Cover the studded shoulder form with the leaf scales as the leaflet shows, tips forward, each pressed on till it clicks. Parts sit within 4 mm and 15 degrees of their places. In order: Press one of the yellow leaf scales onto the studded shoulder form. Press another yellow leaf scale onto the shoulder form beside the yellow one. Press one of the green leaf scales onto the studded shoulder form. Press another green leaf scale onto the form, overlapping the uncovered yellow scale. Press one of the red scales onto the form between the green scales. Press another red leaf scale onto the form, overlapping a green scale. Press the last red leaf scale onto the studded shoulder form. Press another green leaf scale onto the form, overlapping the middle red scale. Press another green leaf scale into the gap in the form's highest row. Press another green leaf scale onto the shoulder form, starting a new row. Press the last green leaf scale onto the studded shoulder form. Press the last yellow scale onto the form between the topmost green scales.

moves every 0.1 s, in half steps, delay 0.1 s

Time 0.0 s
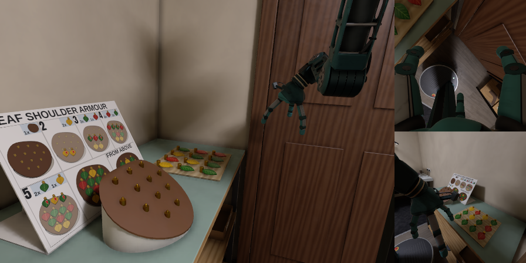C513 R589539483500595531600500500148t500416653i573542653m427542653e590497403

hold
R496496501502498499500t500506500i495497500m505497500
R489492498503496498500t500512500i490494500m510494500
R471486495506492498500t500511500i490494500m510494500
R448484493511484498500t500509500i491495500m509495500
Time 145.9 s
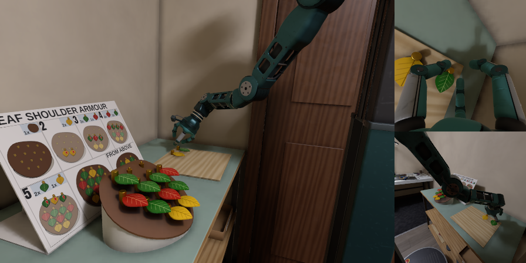C513 R480576532450574545530467589042t500470653i525515653m474515652e552508471

hold
hold
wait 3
R502506499t500506500i495497500m503498501
R502514499
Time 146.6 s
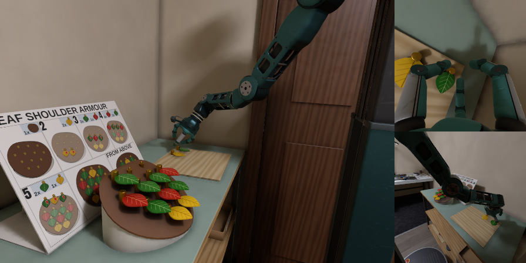C513 R480576531450574545530466589041t500472653i525514653m475514652e552508471

R500518500t500506500i495497500m504498501
R500518500t500506500i495497500m505497500
R500516500500498500500t500506500i495497500m505497500
R500510500t500506500i495497500m506497500
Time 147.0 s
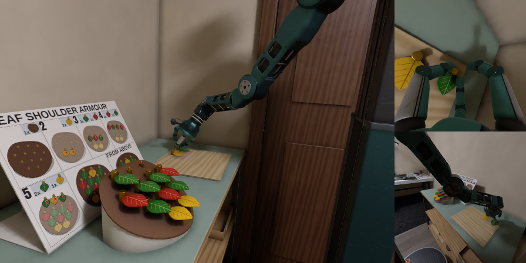C513 R480580531450574545530466589026t500480653i518510653m480511653e551506473

R498506501t500506500i495497500m505497500
R500506500t500506500i495497500m506497500
Rt500506499i495497499m506497499
R502504499t500500499i495497499m501499499
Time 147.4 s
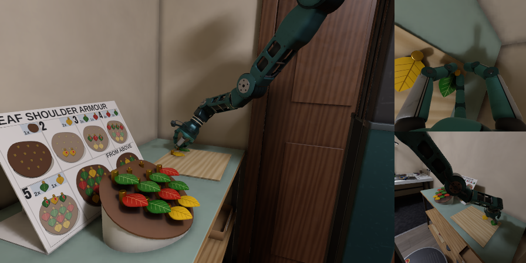C513 R480581532450574545530466589014t500485653i512507653m485509654e550505474

Ri495497500
hold
Ri496498500
hold
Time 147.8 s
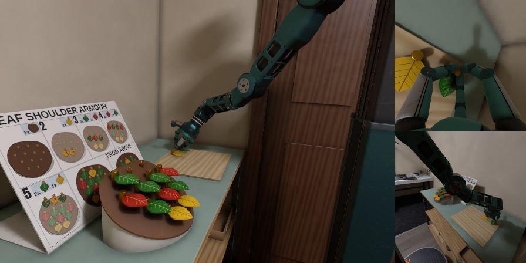C513 R480581532450574545530466589012t500484653i508505653m485509653e550505474

Rt500507497i493496495m508495496
Rt500513494i486492490m516491491
Rt500517491i483490486m521488487
Ri488493491
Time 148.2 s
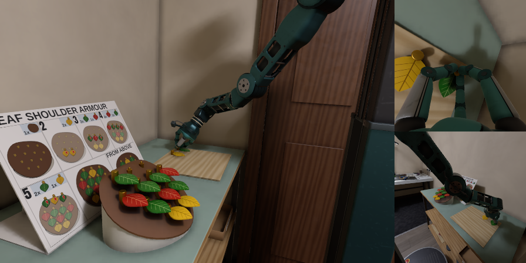C513 R480581532450574544529466589004t500486652i501500648m486508652e550505474

Ri490494494
hold
Rm520488488
R499492498
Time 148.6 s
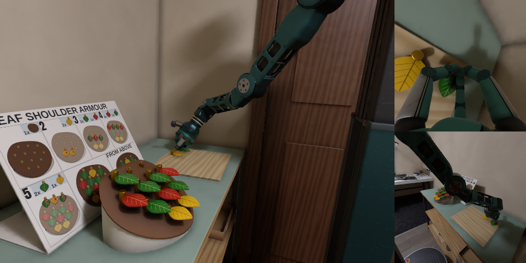C513 R480581531450574544530466589004t500486652i500500649m486508652e550505474

R498480497
R496460488i491495493m520487487
R495446472i492495494m519487487
R493442441501502502500m519487487
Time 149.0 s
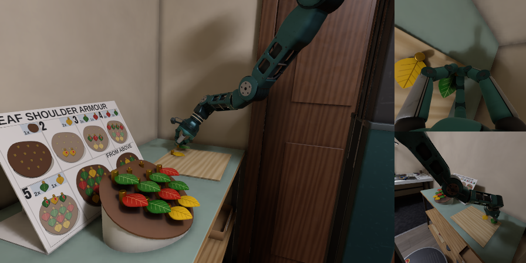C513 R479573527450574544530466589004t500486652i500500649m486508652e553510469

R490444419m519487487
R489452403m519486487
R487456397501502502500m519486487
R485462394m519486487
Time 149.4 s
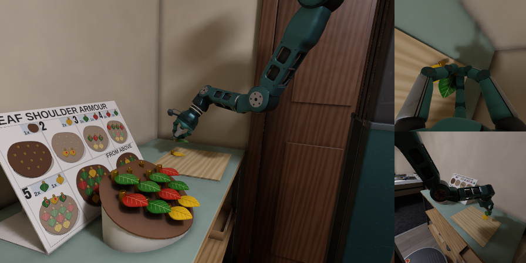C513 R477564510450574545531466589003t500486652i500500649m486508652e559517454

R485464394501502502500i493496495m519486487
R486466393t499516491m519485487
R486466393501502502500t499516491m519485486
R486468393t499516491m519485486
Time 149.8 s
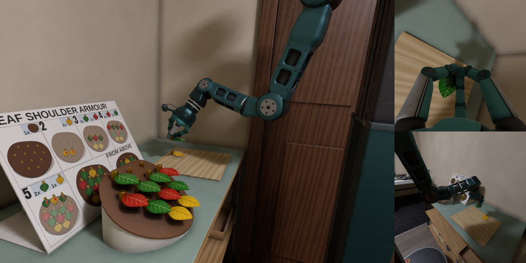C513 R474556486451573547533465588004t500486652i500500649m486508652e564521443

R486470393501502502500t499516491m519485486
R486474393t499514493i496498498m516486489
R487474390501502502500t499512494i499500500m513488491
R485474391t499512494m513487491
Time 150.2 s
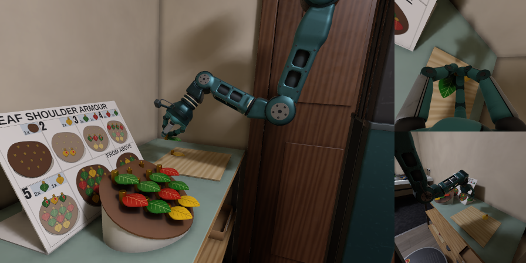C513 R472551466451572548534465587004t500486652i501500649m486508652e567522436

R485476391501500502500t499512494m513487491
R485476391501500502500t499513494i499499500m513487491
R487478390501502502500t499513493m514487490
R487478390t499513493i500499500m514487490
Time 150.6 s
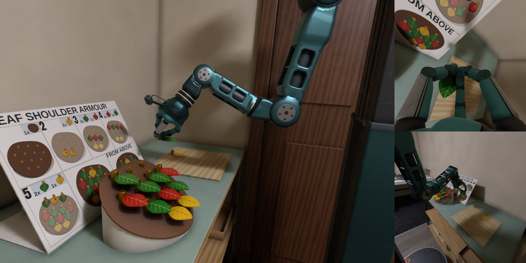C513 R469546443450571550536464586004t500486652i501501649m486508652e565522431

R487482390501502502500t499513493m514487490
R487484390t499513493m514487490
R487486390t499513493m514487490
R486492400500502500500t499513493m514486490
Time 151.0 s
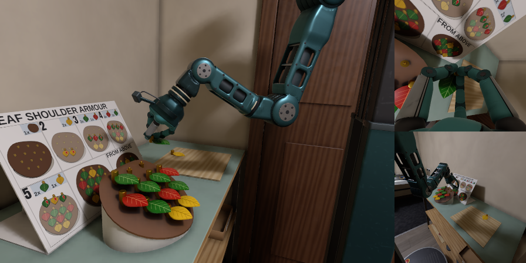C513 R466542418450570551537464586004t500486652i501501649m486508652e560520424

R488500413t499513493m514486490
R491510431t499513493m514486490
R496518452t499513493m514486490
R497522475t499514493i500500501m514486490
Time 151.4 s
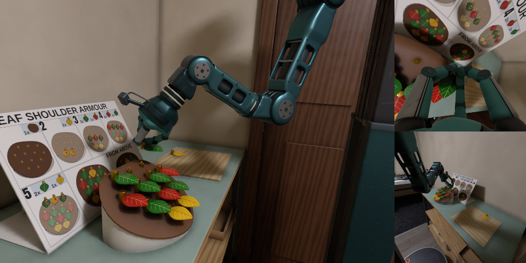C513 R464544406451570552538464585004t500486652i501501649m486508652e555518418

R499520491t499514493m514486490
R500512500t499514492m514486489
Rt499514492m514486489
Rt499514492m514486489
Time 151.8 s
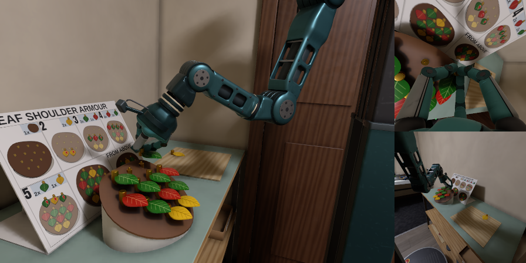C513 R464547405451570551538464585004t500486652i501501650m486508652e556518418

Rt499514493m514486490
R500500500501500502500t499513493m514485490
Rt499513493m514485490
Rt499514493m514485490
Rt499514493m514485490
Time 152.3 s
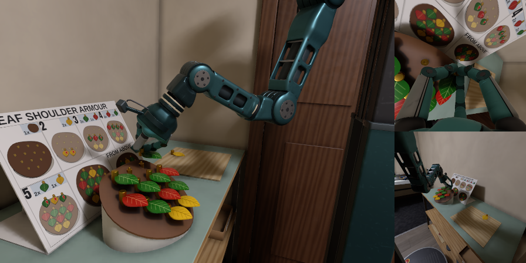C513 R464547405450570552538464585004t500486652i501501650m486508652e556519418

R500502500t499514493m514485490
R500512500500498500500t499514493m514485490
R500522500t499514492m514485489
R500524500500498500500t499514492m514485489
R500518500t499514493m514485490
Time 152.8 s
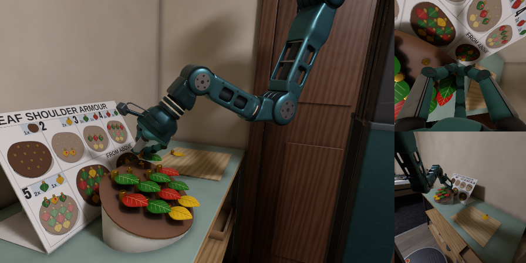C513 R464550404450570551537464585004t500486652i501501650m486508652e557519419

R500514500t499513493m514485490
R500514500t499513493m514485490
R500520500t499514493i501500500m514485490
R503526501t499514492m515485489
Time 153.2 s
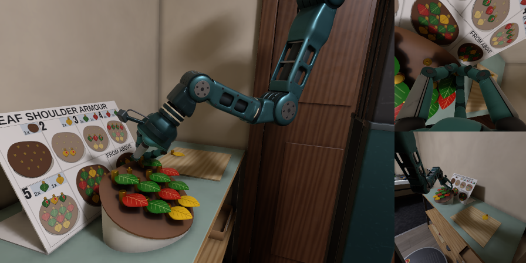C513 R464553404449569551537464586004t500486652i501501649m486508652e558519419

R504536502t499515491i498499499m515484488
R504544502t499516491i496497498m517483487
R504542502t500515493i486492490m519489489
hold
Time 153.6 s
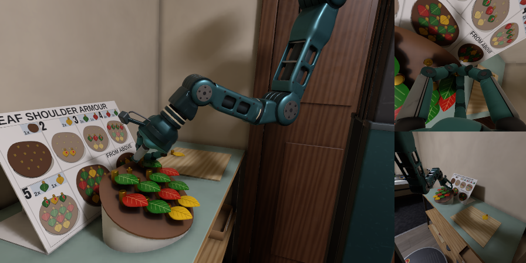C513 R464553404447568551538465586004t500486651i502501649m487508651e558519419

R501528502
R501516502
R498506501
R500498500499500496500
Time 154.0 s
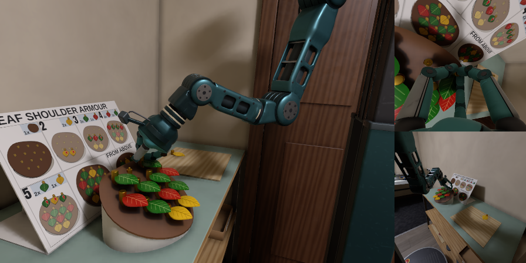C513 R464553404449569551537464586004t500486652i501501648m486508651e558519419

R500498500
hold
hold
Rt500508496i494497496m510494495
R500502500t500501500i500500499m501500500
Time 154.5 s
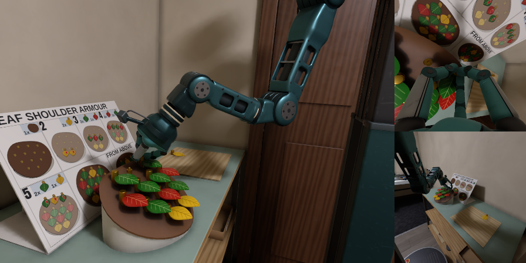C513 R464553404449570551537464586006t500485653i501501648m485509652e557519419

R500500500t500499500i501500500m499500500
R500498500t500499500i502501500m499501500
R498490501t500498499i502501500m499501499
R499482503t500498499i503501500m498501499
R501468512t500491500i513508503m493504500
R504462524500498500500t500487500i520512503m488507500
